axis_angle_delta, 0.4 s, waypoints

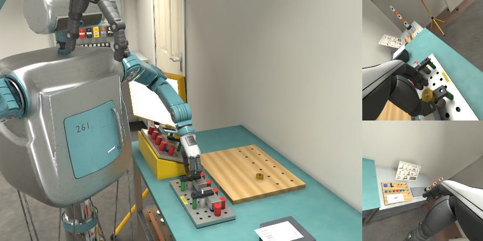R 453 -281 661, 0 0 -100, 100 0 0, 96, tips 15 -12 123, 21 106 124, 4 106 125. L 273 301 93, 0 0 -100, -86 50 0, 38, tips 15 -19 125, 24 -70 126, 7 -72 126. Base. Camera 896 -704 767, -51 78 -37, 84 54 -2

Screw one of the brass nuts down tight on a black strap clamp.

right position: 0.0 0.0 0.0
left position: -0.4 0.3 0.0; rotation: -0.01 -0.03 -1.00 2.8; gripper: 3.0; thumb: 0.0 0.0 0.0; index: 0.0 0.7 0.0; middle: 0.0 0.9 0.0
base: 0.0 0.0 0.0
